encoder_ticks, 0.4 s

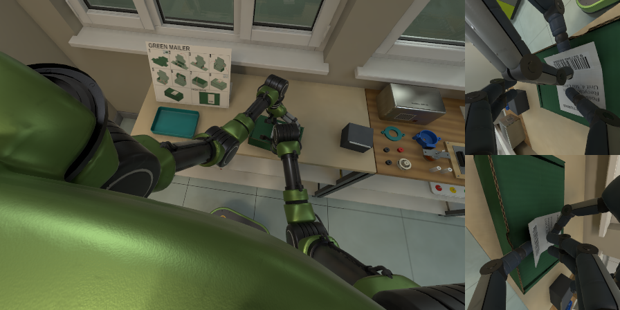R joints -30 9 90 -2 -94 23, 566 11 109, 70 8 -71, 71 9 70, 19, tips 0 -21 146, 12 15 147, -12 15 147. L joints -12 30 60 7 -89 -92, 610 -10 126, -16 -71 -68, 19 66 -73, 77, tips 0 46 146, 12 -48 147, -12 -48 147. Torso joints 678. Base. Camera 83 25 909, 35 17 -92, 43 -90 0
1705,2148,3068,2026,975,2311,19,0,-21,146,12,15,147,-12,15,147,1910,2392,2733,2127,1037,996,77,0,46,146,12,-48,147,-12,-48,147,678,0,0,2048

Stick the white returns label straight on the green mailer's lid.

1681,2088,3169,2016,959,2334,19,0,-20,145,12,15,147,-12,15,147,1912,2388,2727,2133,1046,992,98,0,67,143,12,-48,147,-12,-48,147,678,0,0,2048
